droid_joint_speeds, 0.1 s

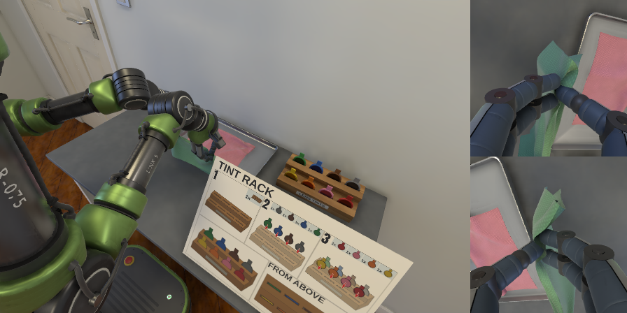R joints -20 -18 121 -24 -61 -147, 429 -145 149, 14 0 -99, -98 17 -14, 0, tips 0 -14 145, 12 0 147, -12 -1 146. L joints -43 -7 111 -35 -72 -130, 428 1 148, 13 0 -99, 99 11 13, 0, tips 0 16 144, 12 3 145, -12 4 145. Torso joints 748. Base. Camera 50 -463 661, 60 35 -72, 56 -82 7

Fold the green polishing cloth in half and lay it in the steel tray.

[0.00, 0.00, 0.00, 0.00, 0.00, 0.00, 1.00, 0.000, 0.000, 0.000, 0.000, 0.000, 0.000, 0.000, 0.000, 0.000, 0.00, 0.00, 0.00, 0.00, 0.00, 0.00, 1.00, 0.000, 0.000, 0.000, 0.000, 0.000, 0.000, 0.000, 0.000, 0.000, 0.000, 0.000, 0.000, 0.00]
